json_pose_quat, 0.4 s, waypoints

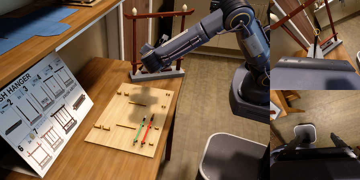R 369 -248 1039, 0 0 -100, 0 -100 0, 110. L 524 262 1031, 35 -90 -25, -83 -17 -54, 7. Base. Camera 142 1186 1498, 38 -73 -57, -89 -46 -1
{"right": {"position": [0.369, -0.248, 1.039], "rotation": [0.000, -1.000, 0.000, 0.001], "gripper": 0.110}, "left": {"position": [0.524, 0.262, 1.031], "rotation": [0.185, 0.496, -0.617, 0.583], "gripper": 0.007}, "base": [0.000, 0.000, 0.000]}

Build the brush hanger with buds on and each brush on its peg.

{"left": {"position": [0.555, 0.228, 1.068], "rotation": [0.247, 0.628, -0.443, 0.590], "gripper": 0.000}}
